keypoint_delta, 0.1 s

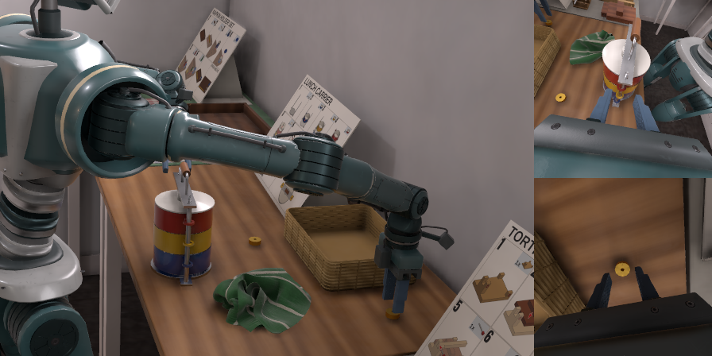R 304 779 1445, 0 100 0, 24 0 -97, 42. L -146 640 1721, 16 64 -75, -98 0 -21, 38. Base. Camera 1668, 3 35 93, 100 -8 0

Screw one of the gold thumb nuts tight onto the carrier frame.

R501507500
